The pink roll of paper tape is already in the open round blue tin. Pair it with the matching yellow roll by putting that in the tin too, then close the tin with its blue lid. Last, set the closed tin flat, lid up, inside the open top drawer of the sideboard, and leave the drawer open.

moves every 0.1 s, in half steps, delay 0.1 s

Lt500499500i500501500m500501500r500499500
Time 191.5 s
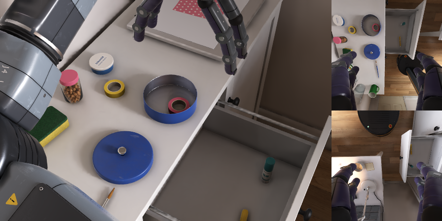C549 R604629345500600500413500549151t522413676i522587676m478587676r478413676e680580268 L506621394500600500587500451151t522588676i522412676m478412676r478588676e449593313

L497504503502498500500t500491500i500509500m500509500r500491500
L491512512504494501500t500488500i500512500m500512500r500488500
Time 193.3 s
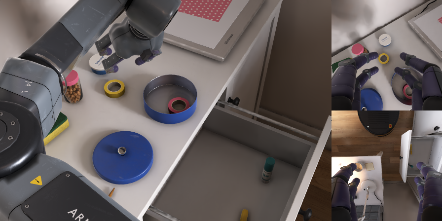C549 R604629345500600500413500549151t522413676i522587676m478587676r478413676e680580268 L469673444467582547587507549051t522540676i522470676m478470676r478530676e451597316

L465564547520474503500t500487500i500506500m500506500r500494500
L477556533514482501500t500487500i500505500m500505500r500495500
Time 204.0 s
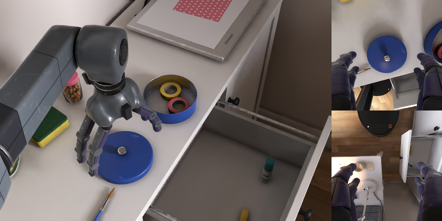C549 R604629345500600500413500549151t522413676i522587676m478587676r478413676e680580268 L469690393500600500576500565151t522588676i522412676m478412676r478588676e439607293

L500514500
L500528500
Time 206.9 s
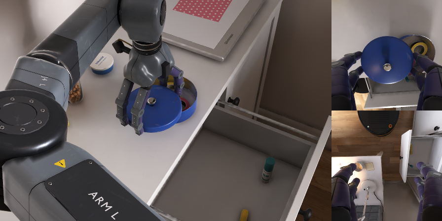C549 R604629345500600500413500549151t522413676i522587676m478587676r478413676e680580268 L488689421500600499559501581127t523575678i522429677m478428677r478575676e457597323

L540506562502486500500
L527506542504490501500
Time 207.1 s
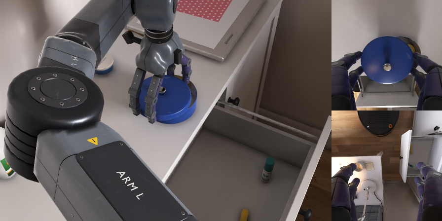C549 R604629345500600500413500549151t522413676i522587676m478587676r478413676e680580268 L493689429500600499553501585127t523575678i522429677m478428677r478575676e466597331

L511506521
L502504507502498499500
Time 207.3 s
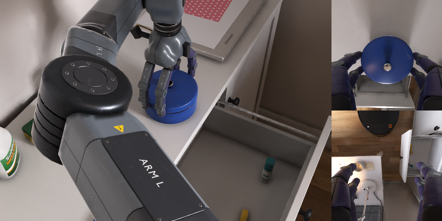C549 R604630345500600500413500549151t522413676i522587676m478587676r478413676e680580268 L497690434500600499550501587127t523575678i522429677m478428677r478575676e472597335

hold
hold
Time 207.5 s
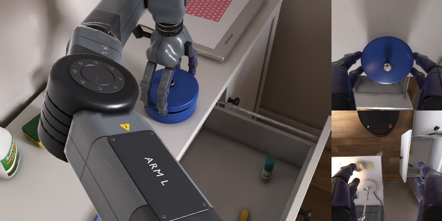C549 R604629345500600500413500549151t522413676i522587676m478587676r478413676e680580268 L497691435500600499549500587127t523575678i522429677m478428677r478575676e473598336

hold
L494502500497500495500
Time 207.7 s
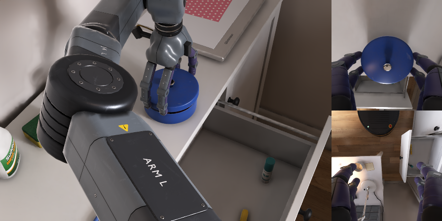C549 R604629345500600500413500549151t522413676i522587676m478587676r478413676e680580268 L497691435500600500549500587127t523575678i522429677m478428677r478575676e473598336

L489504501494500490500t499465501r501439496
L491506502496500493500
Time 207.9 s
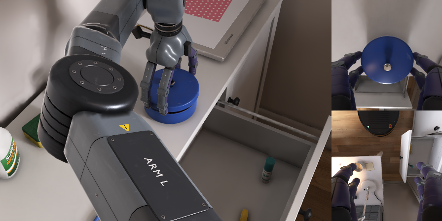C549 R604629345500600500413500549151t522413676i522587676m478587676r478413676e680580268 L497691435502600499549500587127t523575678i522429677m478428677r478575676e473598336

L496506501499500496500
L502504499
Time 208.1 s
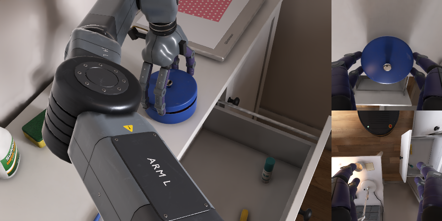C549 R604629345500600500413500549151t522413676i522587676m478587676r478413676e680580268 L496692436505600497549500587127t523575677i522428677m478428677r478575676e474600337

L505500495
L510500494
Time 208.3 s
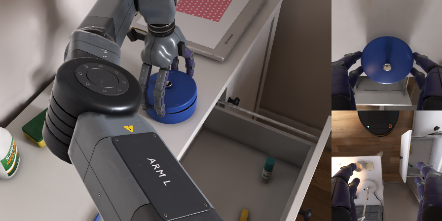C549 R604629345500600500413500549151t522413676i522587676m478587676r478413676e680580268 L496693436506600497549500587127t522575677i522428677m478428677r478574676e474600336

L507502496
L505504497503500505500
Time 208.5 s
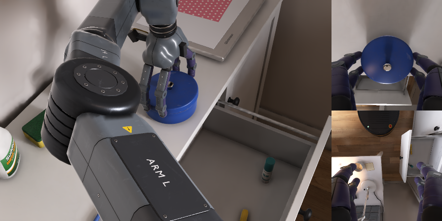C549 R604629345500600500413500549151t522413676i522587676m478587676r478413676e680580268 L497693435506600497549500587127t522575677i522428677m478428677r478574676e473600336

L502508499504500507500
L502512499504500507500
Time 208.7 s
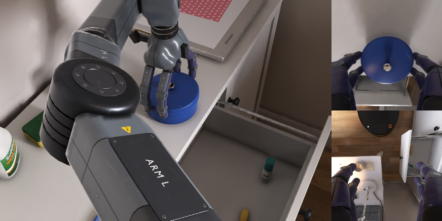C549 R604629345500600500413500549151t522413676i522587676m478587676r478413676e680580268 L497693435504600498549500587127t522575677i522428677m478428677r478574676e473600336

L502516499502500507500
L502516499
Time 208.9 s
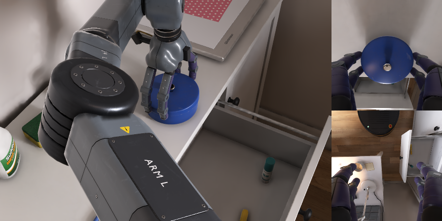C549 R604629345500600500413500549151t522413676i522587676m478587676r478413676e680580268 L497695435502600500549500587127t522575677i522428677m478428677r478574676e473599336

L500514500
L500512498
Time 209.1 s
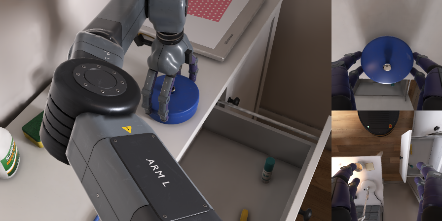C549 R604629345500600500413500549151t522413676i522587676m478587676r478413676e680580268 L498696435500600500549500587127t523574677i522428677m478428677r478574676e473600336

hold
hold
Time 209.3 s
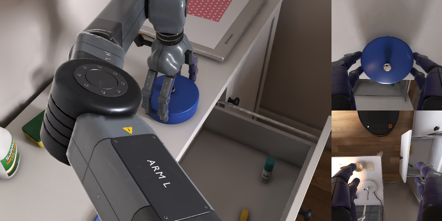C549 R604629344500600500413500549151t522413676i522587676m478587676r478413676e680580268 L498696435500600500549500587127t522574677i522428677m478428677r478574676e473600336

L500508498t499483502i500529501m500529501r500468502
L500506498500500498500t500501500i500500501m500501500r500500501
L500508498507500496500t500501500i500499500m500499500r500501500
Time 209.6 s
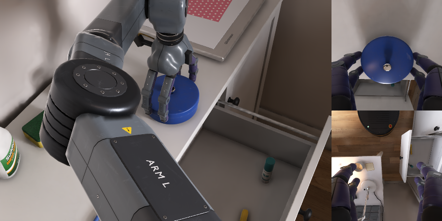C549 R604629344500600500413500549151t522413676i522587676m478587676r478413676e680580268 L498696435500600501549499587128t522575677i522428676m478427677r478575676e473600336

L499510498515500491500t500502500i500498500m500498500r500502500
L499512498519500488500t500503500i500498500m500498501r500503500
